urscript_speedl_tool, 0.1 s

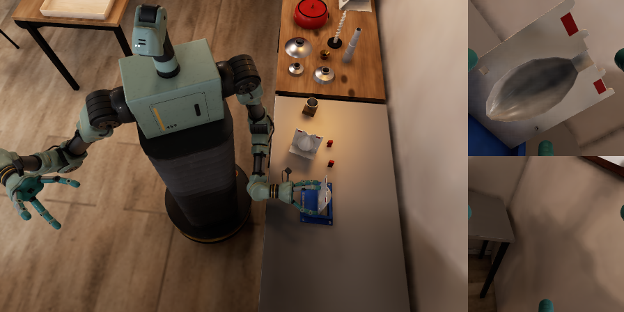R -514 799 245, 84 7 -54, -55 4 -84, 142, tips 0 -82 147, 71 41 147, -71 41 147. L 297 1193 414, 98 -12 -14, -12 -99 0, 137, tips 0 77 147, 66 -38 147, -66 -38 147. Base. Camera 1290, -3 90 44, 100 3 0

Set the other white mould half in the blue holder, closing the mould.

speedl(in_tool([0.000, 0.000, 0.000, 0.00, 0.00, 0.00]), a=5) # right
rq_move(0) # right
set_thumb([0.000, 0.000, 0.000]) # right
set_index([0.000, 0.000, 0.000]) # right
set_middle([0.000, 0.000, 0.000]) # right
speedl(in_tool([0.008, 0.189, 0.010, 0.47, -0.01, 0.03]), a=5) # left
rq_move(44) # left
set_thumb([0.000, -0.022, 0.002]) # left
set_index([-0.028, 0.012, 0.003]) # left
set_middle([0.029, 0.022, 0.003]) # left
set_base([0.000, 0.000, 0.00])
